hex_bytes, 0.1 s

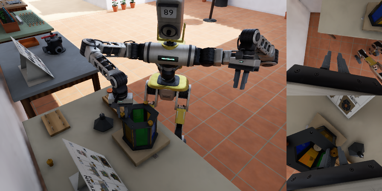R -112 654 681, 0 100 0, -100 0 -3, 22. L 416 485 680, -9 92 -38, -55 27 79, 20. Base. Camera 873, -1 62 79, 100 1 0

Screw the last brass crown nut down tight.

800800800800800AB2FF4800800800800800800D07800800800
